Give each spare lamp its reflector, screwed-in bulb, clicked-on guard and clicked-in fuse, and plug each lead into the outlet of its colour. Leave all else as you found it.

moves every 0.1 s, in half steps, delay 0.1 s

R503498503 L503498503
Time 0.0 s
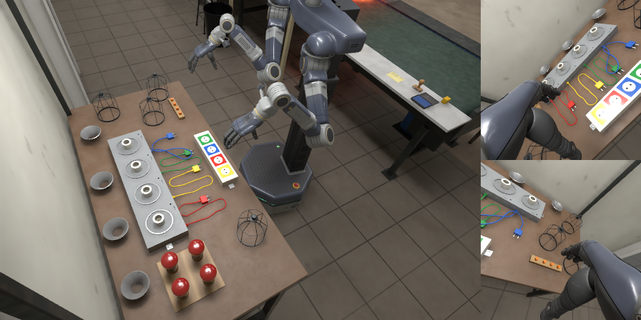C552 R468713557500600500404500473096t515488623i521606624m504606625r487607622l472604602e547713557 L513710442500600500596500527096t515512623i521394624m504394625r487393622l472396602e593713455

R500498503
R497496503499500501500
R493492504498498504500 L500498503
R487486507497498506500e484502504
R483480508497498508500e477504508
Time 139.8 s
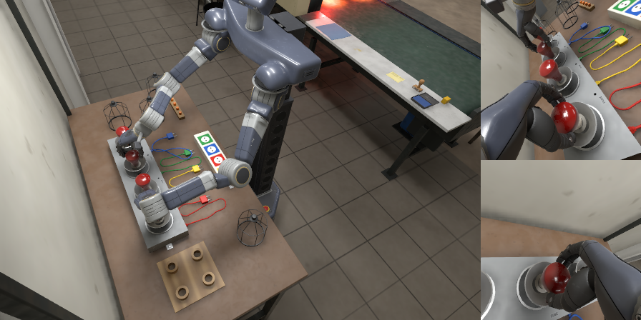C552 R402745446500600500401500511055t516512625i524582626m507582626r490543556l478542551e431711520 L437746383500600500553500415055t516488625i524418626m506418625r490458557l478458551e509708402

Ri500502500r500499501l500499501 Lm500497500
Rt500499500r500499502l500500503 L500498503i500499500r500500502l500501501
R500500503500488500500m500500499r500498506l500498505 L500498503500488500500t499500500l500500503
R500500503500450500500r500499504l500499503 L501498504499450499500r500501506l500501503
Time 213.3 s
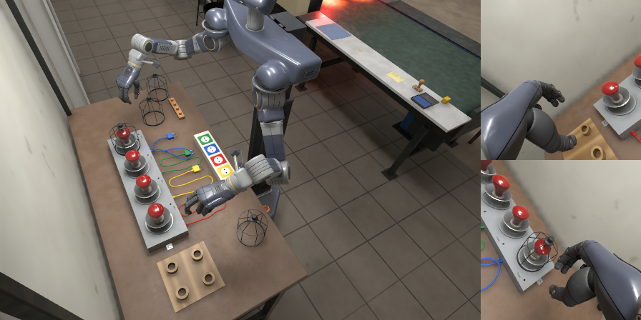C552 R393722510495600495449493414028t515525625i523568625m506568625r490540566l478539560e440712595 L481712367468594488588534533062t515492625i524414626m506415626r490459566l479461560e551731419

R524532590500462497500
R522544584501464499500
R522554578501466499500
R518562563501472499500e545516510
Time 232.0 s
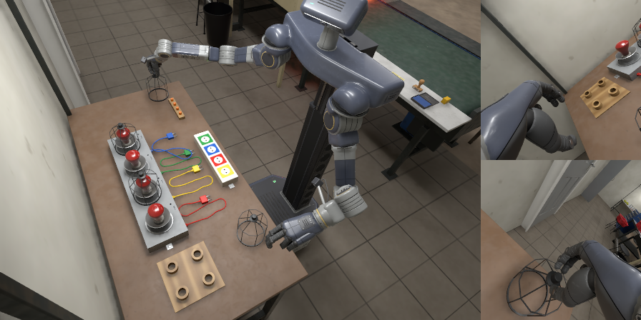C552 R399745587496600505434494575028t515526624i524568625m506568625r490540566l478539560e498704573 L543712342468594488588534533062t515492625i524414626m506415626r490459566l479461560e612731394

R503498497
hold
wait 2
R501498499t500505500i500497500m500496500
R499496499
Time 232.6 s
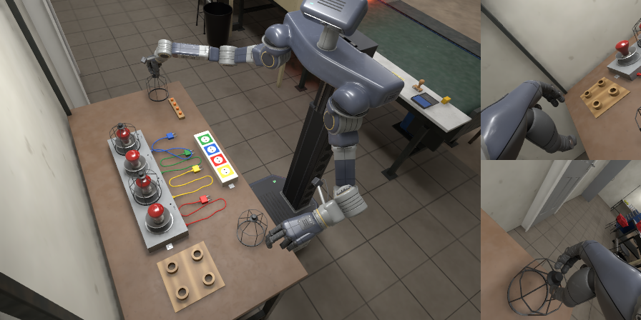C552 R399745587496600505434494575027t515526624i524568625m506568625r490540566l478539560e498704573 L543712342468594488588534533062t515492625i524414626m506415626r490459566l479461560e612731394

R499496499t500505500i500497500m500495500
Rt500504500i500497500m500495500
Rt500504500i500497500m500495500
Rt500505500i500497500m500495500
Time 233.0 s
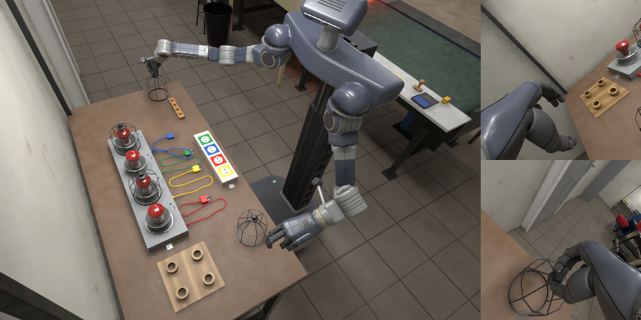C552 R399744586496600505434494575016t515532625i524564625m506562625r490540566l478539560e497703573 L543712342468594488588534533062t515492625i524414626m506415626r490459566l479461560e612731394

Rt500505500i500497501m500495500
Rt500500499i500497501m501500500
R503500500i500495500m500501499
Rt500500499i500493499
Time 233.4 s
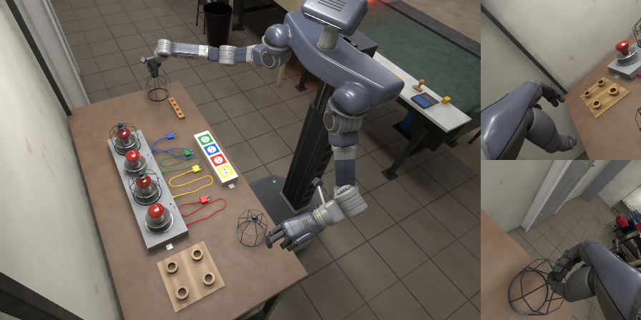C552 R399744586496600505434494575013t515532625i524561626m507560626r490540566l478539560e497703573 L543712342468594488588534533062t515492625i524414626m506415626r490459566l479461560e612731394

Rt500503499i499498499m500498499
Rt501509498i499498499m500495499r500500498l501500498
Rt501510498r500500497
Ri499497499r500500497l501500497
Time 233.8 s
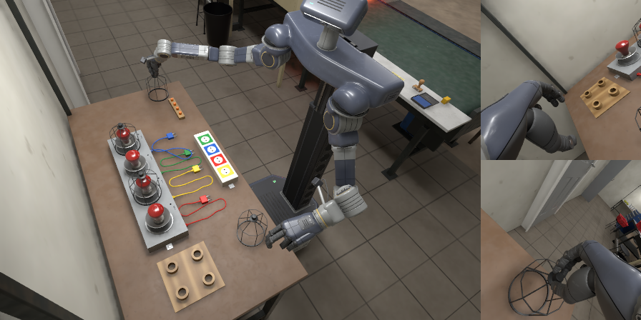C552 R399745586496600505434494575011t515533624i524559625m507559625r490540565l479539559e497703573 L543712342468594488588534533062t515492625i524414626m506415626r490459566l479461560e612731394

Rt501510497i499496498m499495498r500500497
Rt501511496i499495498m499494497r500500497l501500497
Rt501512496r500500497
R503494500r500500497l500500498
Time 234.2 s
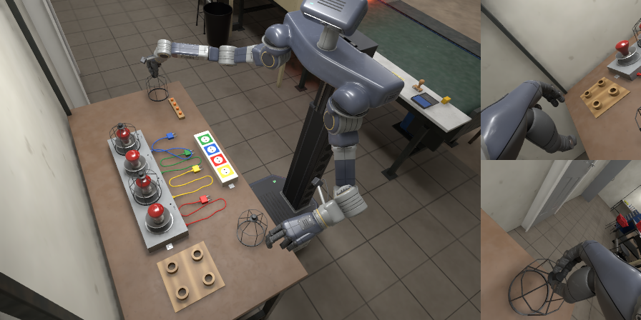C552 R399745586496600505434494575010t515534624i524559625m506559625r490540561l479539555e497703573 L543712342468594488588534533062t515492625i524414626m506415626r490459566l479461560e612731394

R504484499i499494499r500500497l500500498
R510452488500496500500i499494498l500500498
R518422472500492500500t501512496m500494498r500501498l500501498
R527412455499486501500t501513496e508482520
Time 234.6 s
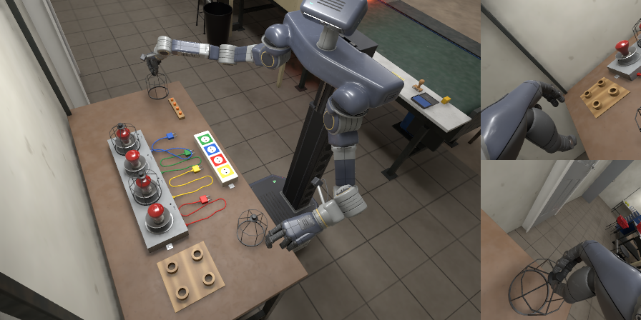C552 R400738584496600505433494574010t515534624i524559625m506559625r491540558l479539553e498703573 L543712342468594488588534533062t515492625i524414626m506415626r490459566l479461560e612731394

R536416444500482500500t501515495i499493498m500493497l500501499e509482521
R537418440500480500500r499501499l500501499
R537420437500480500500
R536422436499480499500r499501499l500501499
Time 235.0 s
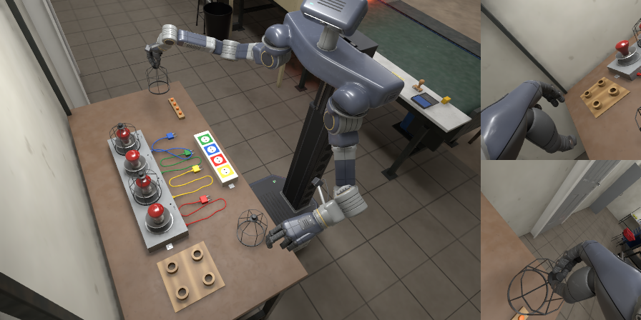C552 R407719572495600504423493564009t515534624i524558625m506559625r490541557l478541551e500699578 L543712342468594488588534533062t515492625i524414626m506415626r490459566l479461560e612731394

R534422434499480499500
R529428426499480499500e482468498
R524436417500478500500r500502499e475468491
R515450408500478500500e468472481
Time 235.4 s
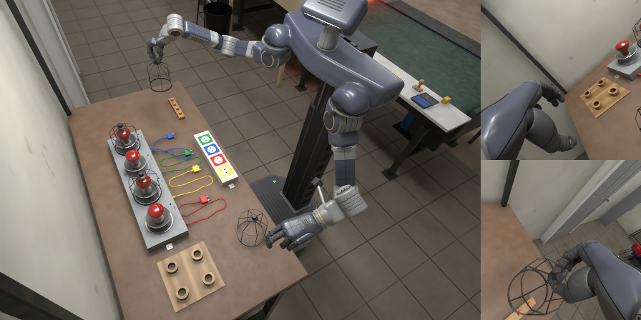C552 R414704557494600503414494551009t515534624i524558625m506559625r490542556l478542551e498694578 L543711342468594488588534533062t515492625i524414626m506415626r490459566l479461560e612731394

R508462404499478499500e463476472
R500474398499478499500e460480464
R493486397500480500500e459488454
R490494396500480500500e460490449
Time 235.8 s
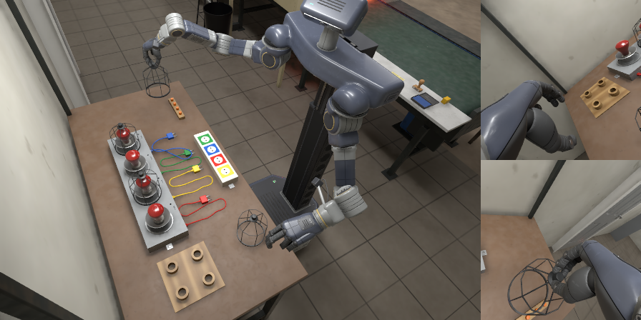C552 R414696535494600502407494536009t515534624i524558625m506559625r490543555l478542551e490689573 L543712342468594488588534533062t515492625i524414626m506415626r490459566l479461560e612731394

R489498398500480500500e463488449
R487498396499482501500e465484448
R487498396499482501500
R487500396500480500500
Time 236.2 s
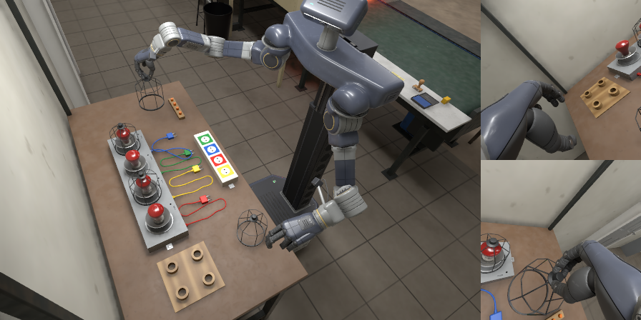C552 R412696514494600502403494524009t515534624i524558625m506559625r490543555l478542551e482686562 L543712342468594488588534533062t515492625i524414626m506415626r490459566l479461560e612731394

R487498396500480500500
R487498396499480501500
R487498399499480501500e478484433
R487498399500482500500e481478430
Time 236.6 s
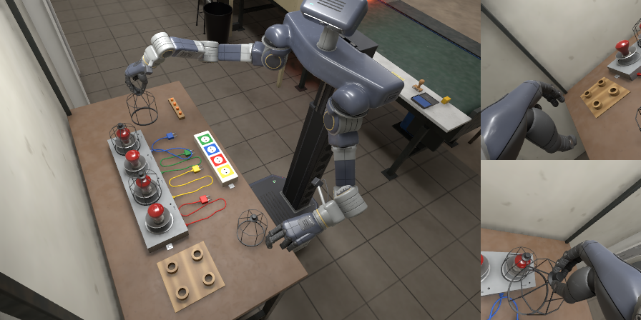C552 R408696488494600501400494507009t515534624i524558625m506559625r490543555l478542551e475684547 L543712342468594488588534533062t515492625i524414626m506415626r490459566l479461560e612731394

R489498398499482501500e484478427
R489498398499480501500e488480423
R487498399499480501500e492478422
R487502399499480501500
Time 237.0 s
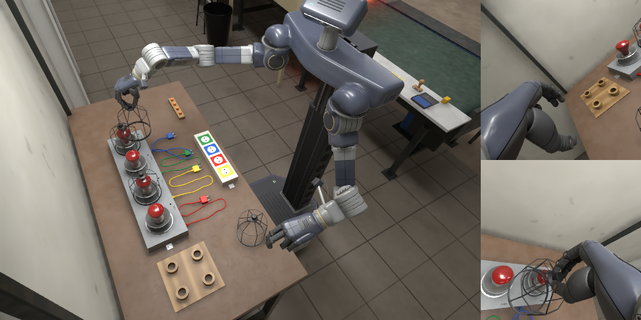C552 R405696465494600500400494493009t515534624i524558625m506559625r490543555l478542551e472679531 L543712342468594488588534533062t515492625i524414626m506415626r490459566l479461560e612731394

R488512406499482501500
R492542433499488501500
R495572466499494501500
R497588491
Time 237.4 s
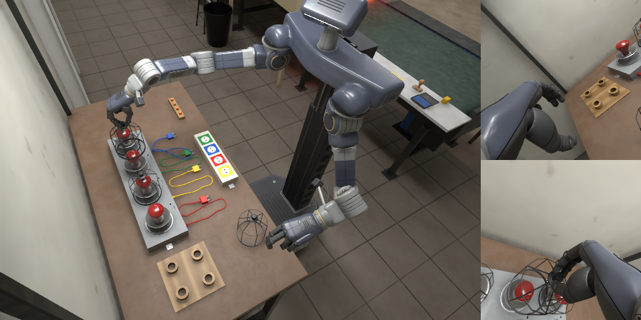C552 R402703447494600499402494481009t515534624i524558625m506559625r490543555l478542551e472677516 L543712342468594488588534533062t515492625i524414626m506415626r490459566l479461560e612731394

R500584503e507544507
R503558506t500515495m500492496e503526506
R503530506500500500500
R503510503
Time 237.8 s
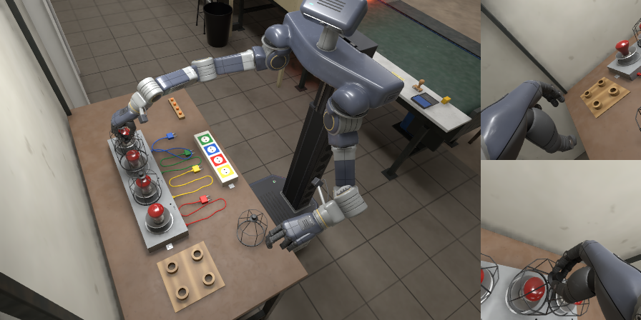C552 R402718446494600499402494481009t515534624i524558625m506559625r490543555l478542551e473686517 L543712342468594488588534533062t515492625i524414626m506415626r490459566l479461560e612731394

hold
hold
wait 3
R501498504
hold
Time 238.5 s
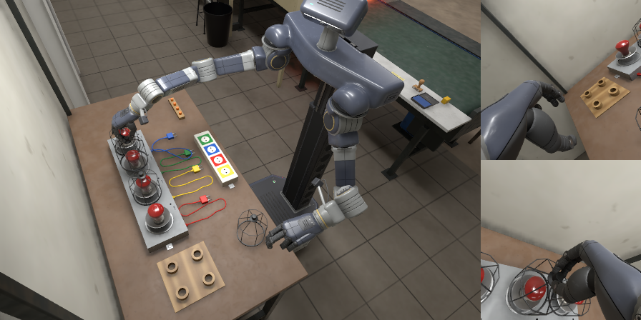C552 R402719446494600499402494481009t515534624i524558625m506558625r490543555l478542551e474686517 L543712342468594488588534533062t515492625i524414626m506415626r490459566l479461560e612731394

R501498504
hold
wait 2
R501506501
R500518500501500499500
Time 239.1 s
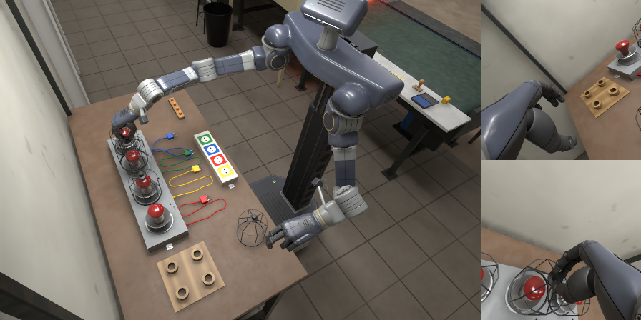C552 R402719446494600499402494481009t515534624i524558625m506558625r490543555l478542551e474686517 L543712342468594488588534533062t515492625i524414626m506415626r490459566l479461560e612731394

R500538500
R501552501
R501548504
R500536503
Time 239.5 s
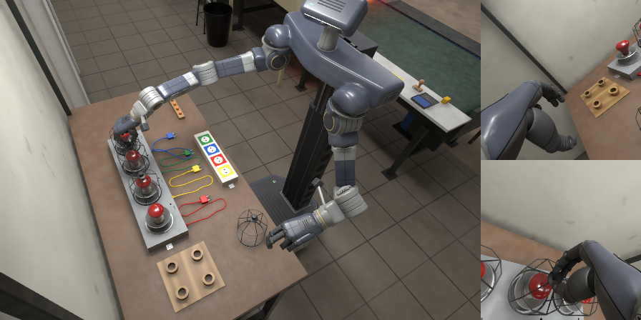C552 R402729446495600500402495481009t515534624i524558625m506558625r490543555l478542551e475690516 L543712342468594488588534533062t515492625i524414626m506415626r490459566l479461560e612731394

R503528503
R504526502
R503526503
R500536503
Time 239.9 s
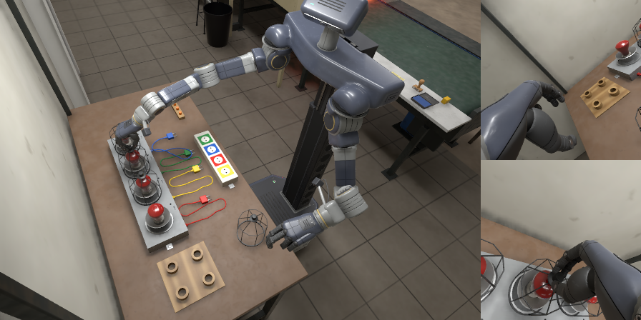C552 R402733446494600499402494481009t515534624i524558625m506558624r490543555l478542551e476693516 L543711342468594488588535533062t515492625i524414626m506415626r490459566l479461560e612731394

R498542504t502515495i498493497m499493497
R498548504t501511497i499495498m500495499
Rt501507499i499497499m500497500r500499502l501500502
hold
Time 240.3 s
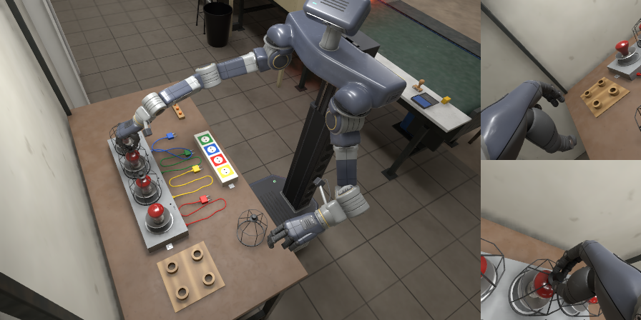C552 R402733446493600499402493481010t514534624i524558625m506559624r490543556l478542551e476694516 L544711342467594488588535533062t515492625i524414626m506415626r490459566l479461560e612731394

Rr500499503l501499503
hold
R494504500500500500500r500499502l500499502
hold
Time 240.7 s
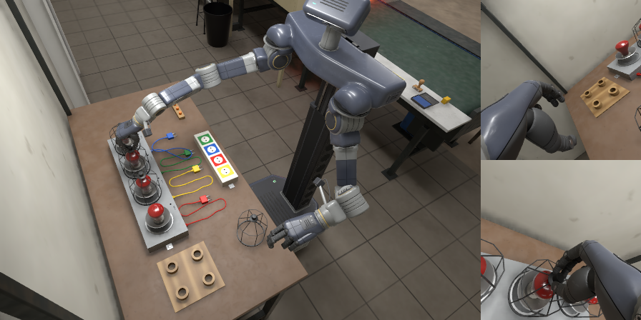C552 R402734446493600499402493481010t514532624i523557625m506557624r490542559l479541554e476694516 L544711342467594488588535533062t515492625i524414626m506415626r490459566l479461560e612731394

hold
Rt503513496i500498499m500499499
Rt503515496r500500499l501500499
Rt503515495i500497499m500497498r500501499
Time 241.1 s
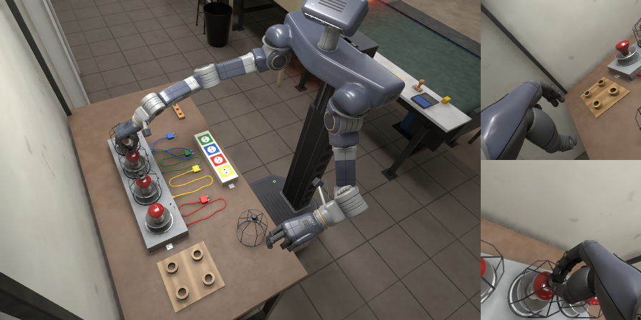C552 R401733446493600499402493480011t514531625i523556624m506558624r490541560l478540555e476694516 L543712342468594488588534533062t515492625i524414626m506415626r490459566l479461560e612731394

Rt503516495m500496498r500501498l500501498
R499500501t503517495i499496499m500495498
Rt503518495r500501498
R499500501t503518494i499495498l500501499
Rr500501498
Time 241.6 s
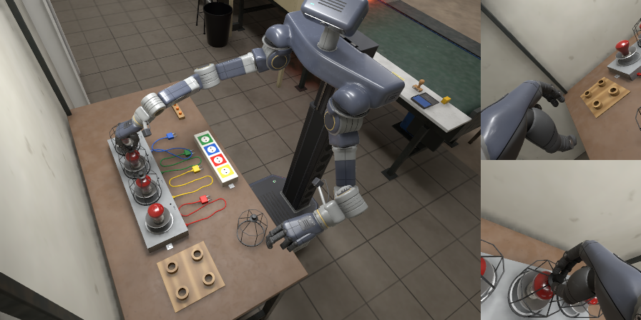C552 R402733446493600499402493480010t514531624i523556624m506557624r490542558l478541553e476694516 L543712342468594488588534533062t515492625i524414626m506415626r490459566l479461560e612731394

R501498501l500500499
hold
hold
hold
hold
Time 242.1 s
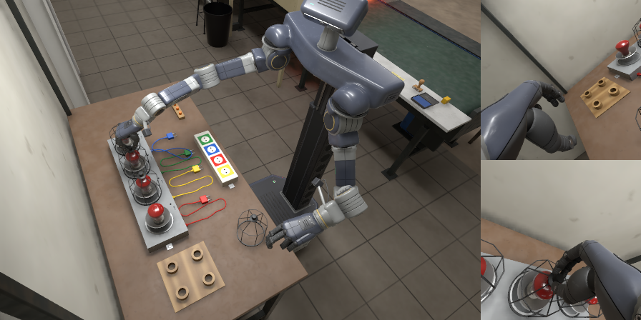C552 R402733446493600499402493481010t514532624i524556624m506558624r490543556l478541551e476694516 L543712342468594488588534533062t515492625i524414626m506415626r490459566l479461560e612731394

R499500501500500500500t502510498i499497499m500496499 L497506511500506497500t500493500i500506500m500508500
R500502503t500501500i500499500m500499500 L491512522502514496500t500488500i500511500m500512500
R500516503500500497500t500499500i500501500m500502500 L485520534502520493500t500489500i500511500m500512500
R501528504t500498500i500503500m500503500 L482524542502526490500t500490500i500511500m500506500
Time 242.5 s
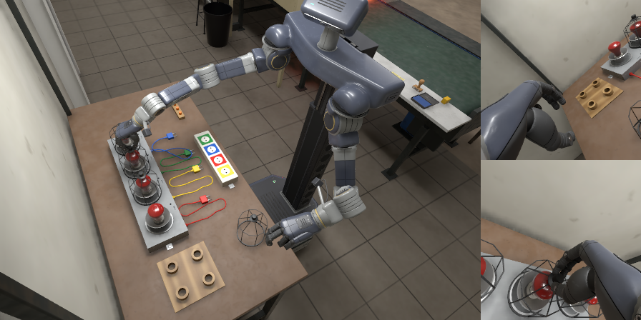C552 R402733446493600499402493480011t514531625i524556625m506558624r490543556l478541551e476694516 L542714345469595491591532527045t515483625i524423626m506424626r490459566l479461560e612731394

R504518504502502496500t500497500i500505500m500505501 L477528549502530490500t500497500i500506500m500506500
R504502504t501495500i500508501m500508502r500499502l500500501 L475532552503532489500t500497500i500504500
R500474503i500509501m500508502r500497503 L473534553502532487500i500503499m500502499
R504444507500498500500t501496500m500508502r500497505l501498505 L476530553500532489500t500492499i499505499m500504499r500500498l500499499
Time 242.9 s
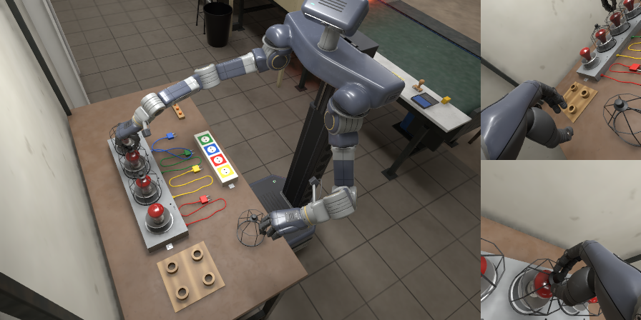C552 R402733446495600500402495481021t514527624i524562625m506563625r490542557l478541552e476694515 L537721356476597499597524506032t515477625i524431626m506431626r490459566l479461560e611732395

R520432530498490504500t501500500i500502500m500502500r500499506l501499503 L480528555500532489500t500498499i500502499m500502499r500501500
R537440559497484508500t500502500l501498504e496510583 L481528556497532489500i500499500m501500500
R544460579495478510500r500500502l501498503e510528606 L479530559497532489500t499502500m500498500r500500501l501500501
R548478589495474510500m500499500r500500502l501499503e524540612 L476532556497532489500
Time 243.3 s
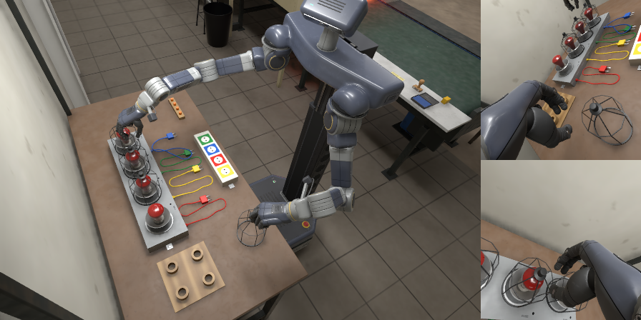C552 R407720454490600498404490473025t515526624i524566625m506567625r490541563l479539556e475693525 L532728367485599503597515481027t515474624i524433625m506433625r490460566l478460559e608732394

R551486592495472510500r500500502e538544610 L476538553497532489500
R553488591495472510500r500500502e549544605 L479544548496530490500
R551484589494474511500l500500501e558542596 L488554531497518494500
R553484591494474511500e565540590 L498558513499506499500
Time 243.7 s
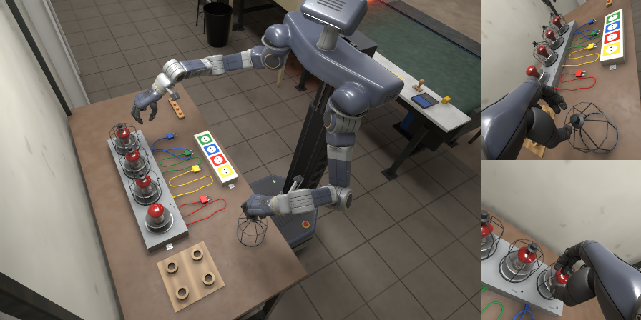C552 R417717473483598492413481455024t515527624i524566625m506566625r490540565l479539559e483702550 L527737378494600503591506459028t515475624i524432625m506431625r490460567l479461560e605732395

R553484591493472510500e573536583 L501542504500502500500
R551484589491472508500 L503520500
R549484586491474508500
R544486579493476507500
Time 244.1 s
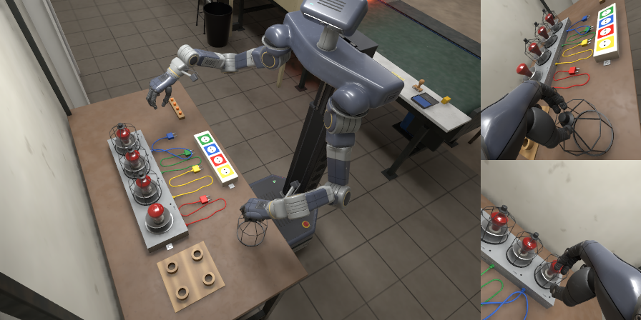C552 R428713492477596482426471440024t515527624i524566625m506566625r490540566l479539559e499711568 L527745379495600503590506458028t515475624i524432625m506431625r490460567l479461560e605736400

R535490563494480505500
R524492543496486504500
R512496522
hold
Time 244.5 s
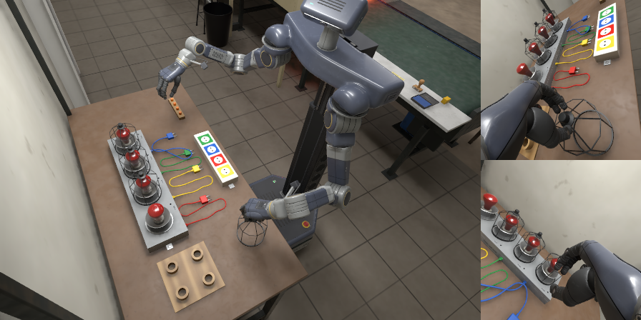C552 R434711504476594475435465432024t515527624i524566625m506566625r490540566l479539559e512716575 L527745379495600503590506458028t515475624i524432625m506431625r490460567l479461560e606736400

hold
L501500501
hold
hold
R503500500
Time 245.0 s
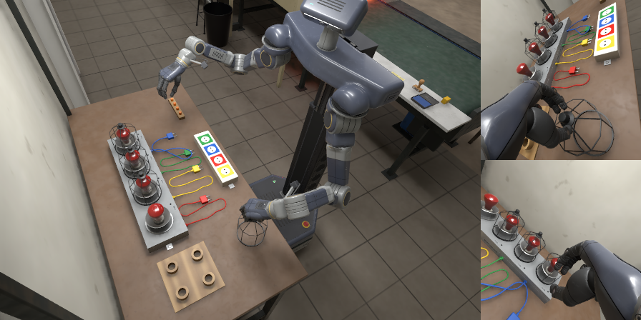C552 R434711504476594475435466432024t515527624i524566625m506566625r490540566l479539559e512716575 L527745379495600503590506458028t515475624i524432625m506431625r490460567l479461560e605736400

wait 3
Lt500496500i500504500m500504500
hold
Lt500496500i500504500m500504500
Lt500497500i500504500m500504500
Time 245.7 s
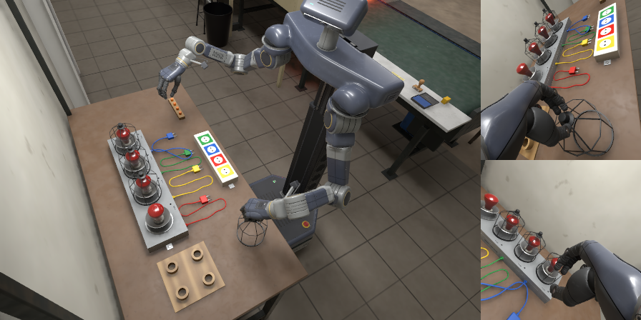C552 R434711504476594475435466432024t515527624i524566625m506566625r490540566l479539559e512716575 L527745379495600503590506458021t515472624i524436625m506435625r490460567l479461560e605736400

Lt500497500i500504500m500504500
Lt500497500i500504500m500504500
Lt500497500i500504500m500504500
Lt500496500i500504500m500504500
L503500500t500501500i500499500m500505500
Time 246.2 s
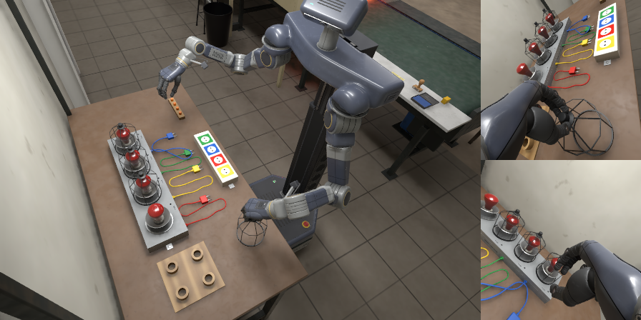C552 R434711504476594475435466432024t515527624i524566625m506566625r490540566l479539559e512716575 L527745379495600503590506458014t515469624i524441625m506439625r490460567l479461560e605736400

Li500499500m500506500
hold
Lm500506499
Lm500507499
Lt501494499i500502499m500503498r500500499l500500499
Lt501487497i499505498m500505497r500500497l500500498
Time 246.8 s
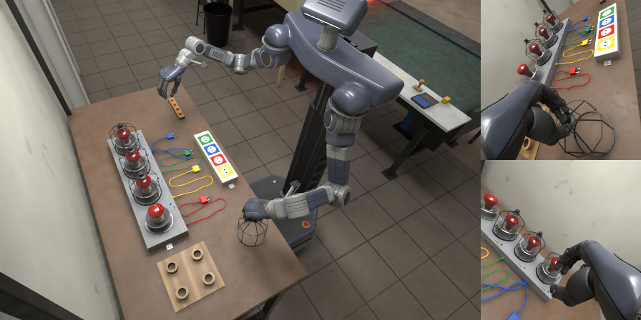C552 R434712504476594475435466432024t515527624i524566625m506566625r490540566l479539559e512716575 L527744379494600503590506458015t515472625i524440626m506444626r490460567l479461560e605736400

Lt501482495i499507498m499508496l500500497
Lt501483495i499506498m499508496r500500497
Lr500500497l501500498
Lr500500497l501499498
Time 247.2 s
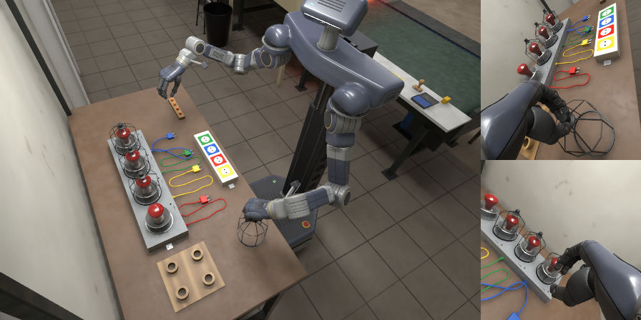C552 R434711504476594475435466432024t515527624i524566625m506566625r490540566l479539559e512716575 L527744379494600503590506458010t515469624i524443624m506445625r490460563l479460557e605736400

Lr500500497l501499498
Lr500500497l500500498
hold
Lr500499497l500500498
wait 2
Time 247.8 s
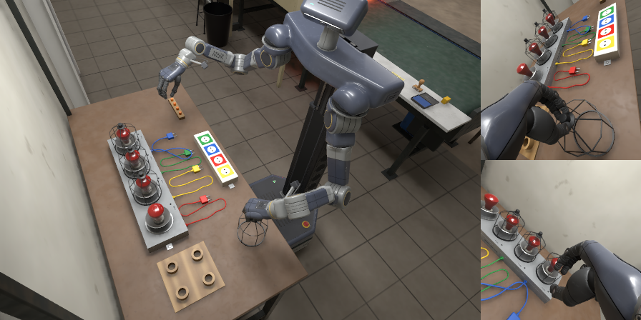C552 R434711504476594475435466432024t515527624i524566625m506566625r490540566l479539559e512716575 L527745379494600503590506458010t515469624i524443624m506445625r490459558l479460553e606736400

Lr499499499l500499499
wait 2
L501494501i499506498m500506497r500499499l500499499
L497484500500498500500
L476460501500492500500e491480464
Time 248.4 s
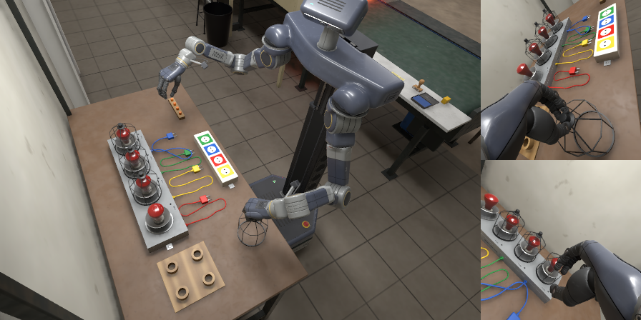C552 R434711504476594475435466432024t515527624i524566625m506566625r490540566l479539559e512716575 L527744379495600503590506458009t515469624i524443624m506445625r490458557l478458552e605736400

L449438504500486500500
L425438505500480500500
R503500500 L408446505500476500500
L401452506500474503500
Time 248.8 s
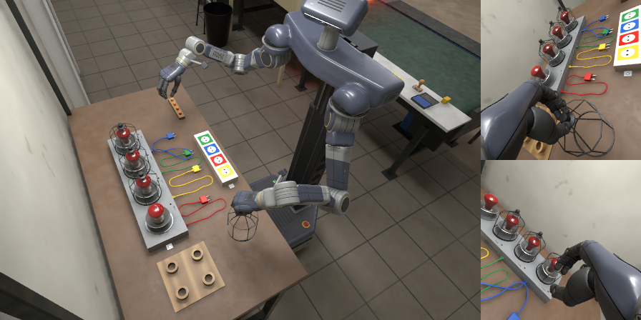C552 R434711504476594475435466432024t515527624i524566625m506566625r490540566l479539559e512716575 L514732379495600502595505469009t515469624i524443625m506445625r490458556l478458551e600729389

L401452506500472503500
L404452506499472501500
L404452506499472501500
L401452506499472501500e419442478
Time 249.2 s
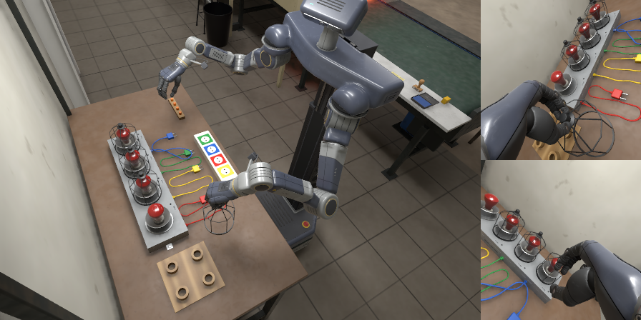C552 R434712504476594475435466432024t515527624i524566625m506566625r490540566l479539559e512716575 L492722381495600501599506489009t515468624i524443625m506445625r490458556l478458551e584720381

L399452504499472501500e417436485
L401452503500472500500
L404452503501472501500
L404454503499472501500
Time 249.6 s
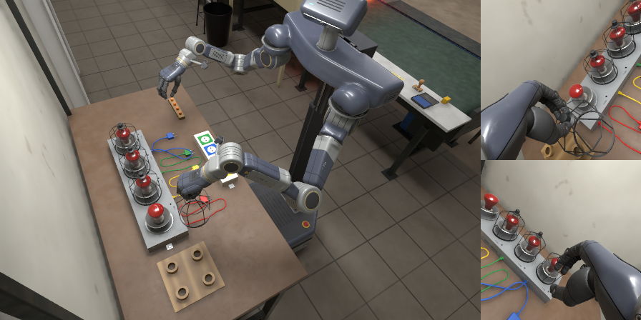C552 R434712504476594475435466432024t515527624i524566625m506566625r490540566l479539559e512716575 L469711382495600500599505510009t515468624i524443625m506445625r490458556l478458551e565706378

L402454504499472501500
L402452504499472501500
L405460502499474501500
L426502501499480501500
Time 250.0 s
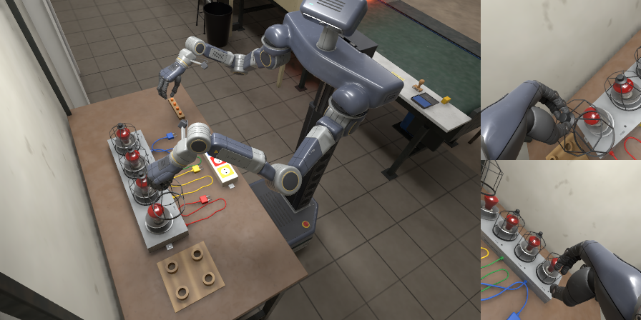C552 R434712504476594475435466432024t515527624i524566625m506566625r490540566l479539559e512716575 L447701383495600499595505530009t515468624i524443625m506445625r490458556l478458551e546690384

L452548499499486501500
L479580495499492501500e495526515
L497588494499496501500i498507497m500506498r500499500e511540503
L504566496
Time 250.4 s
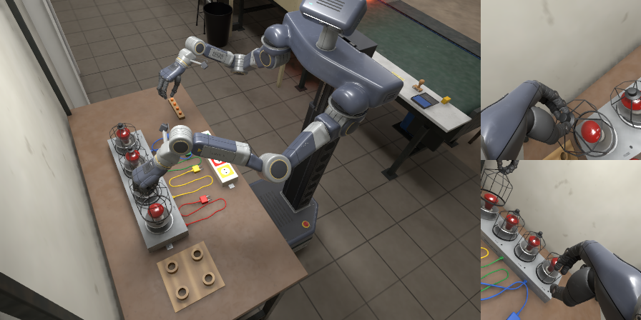C552 R434712504476594475435466432024t515527624i524566625m506566625r490540566l479539559e512716575 L437712383495600498592506539009t515468624i524443625m506445625r490458556l478458551e538687392

L506536497
L506514500
hold
hold
